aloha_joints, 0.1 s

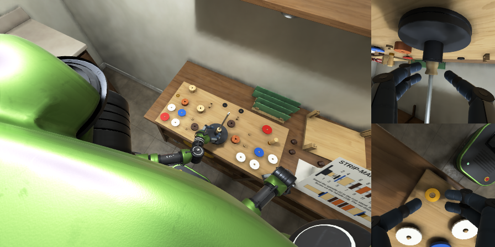R joints 25 -17 105 -20 -52 -148, 369 -391 28, 0 0 -100, -64 77 0, 36, tips 0 -27 129, 12 27 131, -12 26 131. L joints -48 -21 99 -73 -61 -15, 440 18 98, 78 -42 -46, 47 88 -1, 41, tips 0 29 145, 12 -29 146, -12 -29 146. Torso joints 739. Base. Camera 84 28 912, 35 20 -91, 50 -87 0
[-0.845, -0.370, 1.734, -1.266, -1.067, -0.267, 0.32, 0.000, 0.029, 0.145, 0.012, -0.029, 0.146, -0.012, -0.029, 0.146, 0.444, -0.293, 1.828, -0.348, -0.911, -2.588, 0.29, 0.000, -0.027, 0.129, 0.012, 0.027, 0.131, -0.012, 0.026, 0.131, 0.739, 0.000, 0.000, 0.000]

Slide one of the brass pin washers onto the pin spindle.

[-0.680, -0.498, 1.939, -1.125, -0.935, -0.572, 0.34, 0.000, 0.030, 0.146, 0.012, -0.029, 0.146, -0.012, -0.029, 0.146, 0.444, -0.293, 1.828, -0.348, -0.911, -2.588, 0.29, 0.000, -0.028, 0.130, 0.012, 0.026, 0.131, -0.012, 0.026, 0.131, 0.739, 0.000, 0.000, 0.000]
